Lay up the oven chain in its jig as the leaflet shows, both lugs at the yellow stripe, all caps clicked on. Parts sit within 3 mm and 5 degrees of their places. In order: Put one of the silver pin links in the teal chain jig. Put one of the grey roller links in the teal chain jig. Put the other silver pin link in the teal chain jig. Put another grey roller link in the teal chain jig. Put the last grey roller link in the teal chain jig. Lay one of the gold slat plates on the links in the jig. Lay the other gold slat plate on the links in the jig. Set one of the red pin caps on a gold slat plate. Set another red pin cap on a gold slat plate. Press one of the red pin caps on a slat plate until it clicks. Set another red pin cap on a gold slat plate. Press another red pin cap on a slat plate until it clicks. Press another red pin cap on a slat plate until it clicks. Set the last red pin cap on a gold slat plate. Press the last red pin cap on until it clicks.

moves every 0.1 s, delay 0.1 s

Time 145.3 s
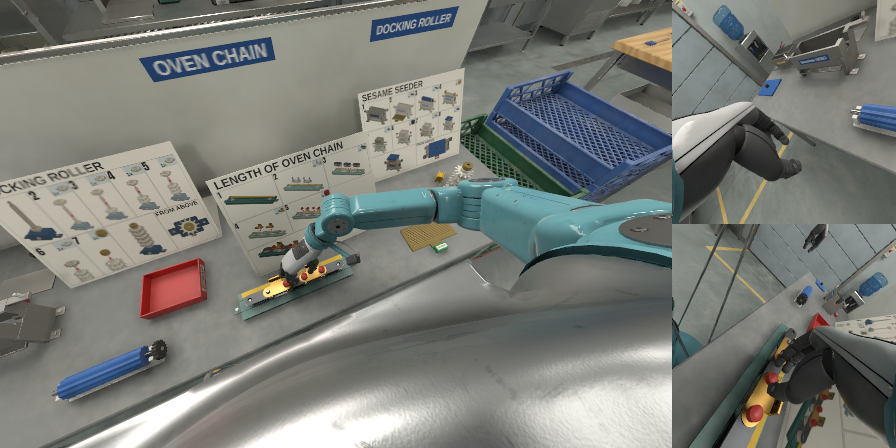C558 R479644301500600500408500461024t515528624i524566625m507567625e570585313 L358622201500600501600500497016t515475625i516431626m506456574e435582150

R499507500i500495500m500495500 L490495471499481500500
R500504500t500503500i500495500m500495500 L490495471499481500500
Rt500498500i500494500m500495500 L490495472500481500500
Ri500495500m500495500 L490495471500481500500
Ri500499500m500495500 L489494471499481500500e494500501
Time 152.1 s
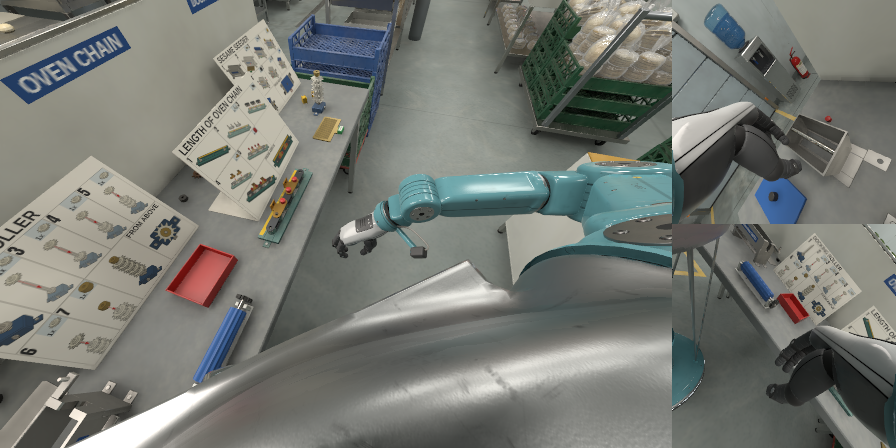C558 R512629310500600500400500501030t515524624i524569626m506569625e606567308 L342615159500600501564499577016t515475625i516431626m506456574e428584155

B489523475
B492516483
B495510490
hold
hold
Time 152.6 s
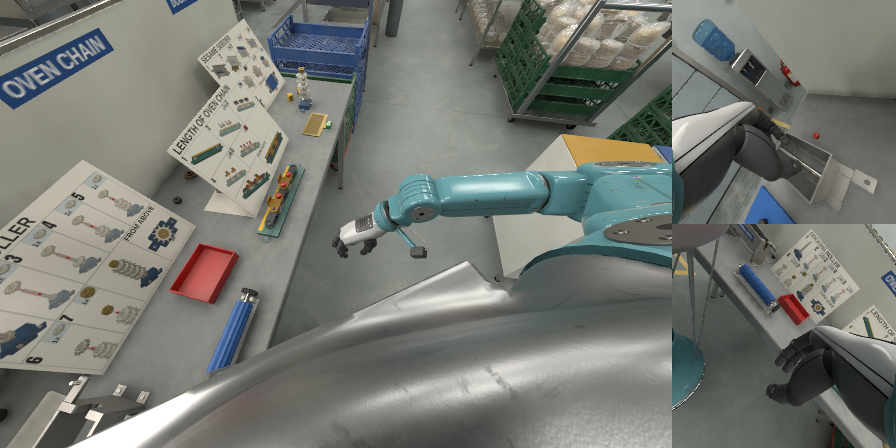C558 R512629310500600500400500501030t515524624i524569626m506569625e606567304 L342615159500600501564499577016t515475625i516431626m506456574e426584155

hold
hold
hold
L493503495500498500500
L486506491500495500500
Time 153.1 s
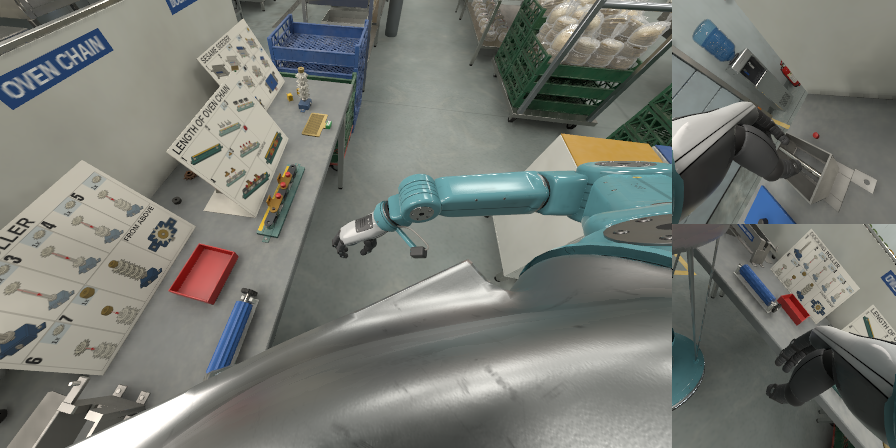C558 R512630310500600500400500501030t515524624i524569626m506569625e606567304 L341615158500600501563500578016t515475625i516431626m506456574e425584155

L477510487500491500500
L472514483500487500500
L471518480499484500500
L472521479499483500500
L477525480499483501500
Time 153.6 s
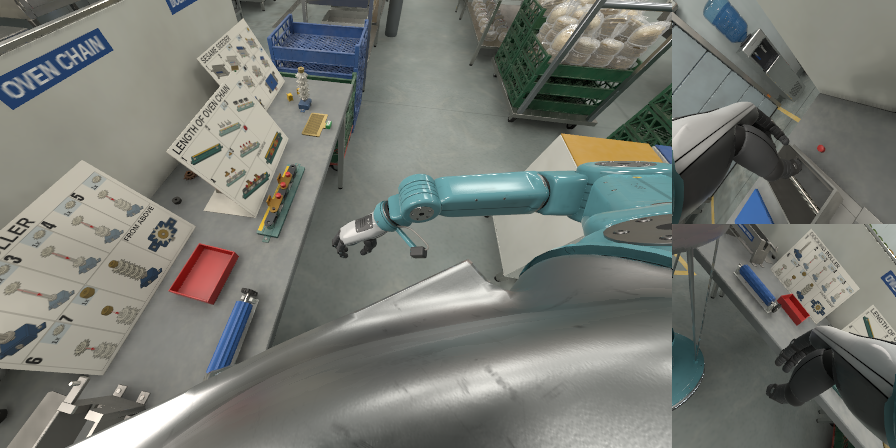C558 R512629310500600500400500501030t515524624i524569626m506569625e606566304 L328623149501600501543499590016t515475625i516431626m506456574e411583161

L482529482499484501500
L489526486499487501500
L495521491500491501500
L499522496e494501505
L500526499
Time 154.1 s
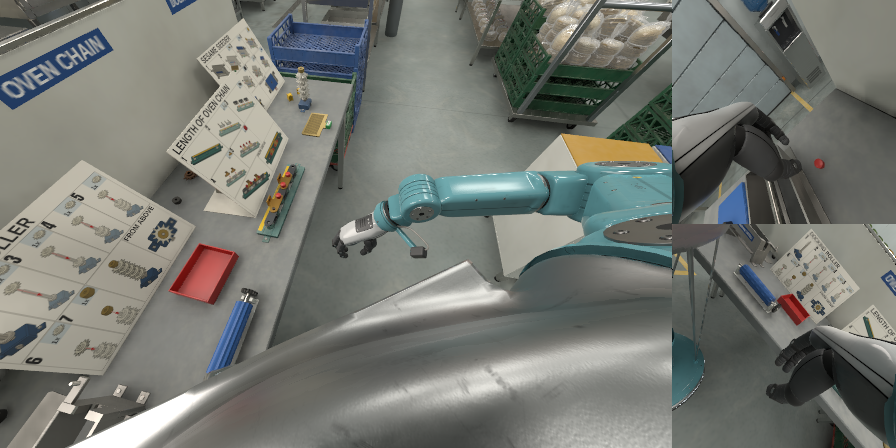C558 R512630310500600500400500501030t515524624i524569626m506569625e606566304 L322636143500600501524499597016t515475625i516431626m506456574e402583168

L500527500499500500500
L500526500
L499519500
L500511500
L500504501
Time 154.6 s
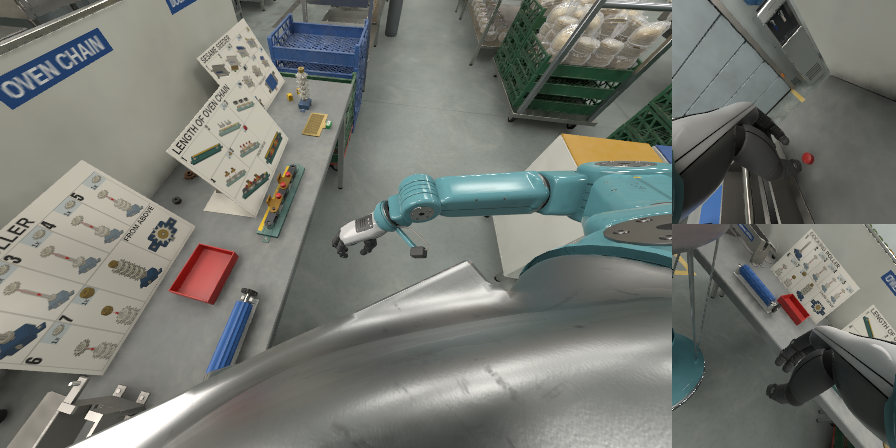C558 R512629310500600500400500501030t515524624i524569626m506569625e606566304 L322647143500600500524500597016t515475625i516431626m506456574e401584171

hold
L500500500
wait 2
L498506500
L497513501t500496500i499503500
L497517502t500494500i500505500
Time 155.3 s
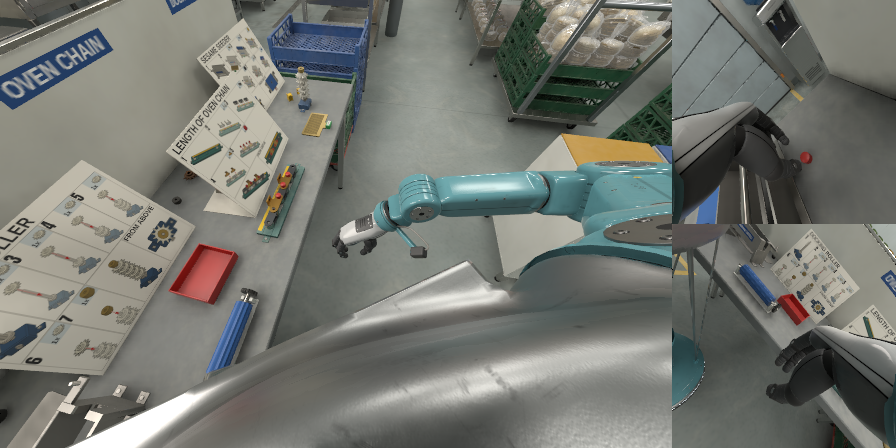C558 R512629310500600500400500501030t515524624i524569626m506569625e606566304 L322648143500600500524500597016t515475625i516431626m506456574e400585172

L498517501t500494500i500506500
L499514500t500495500i500506500
L500511500t500495500i500506500
L500507500t500495500i501506500
L500504500t500499499i500502499
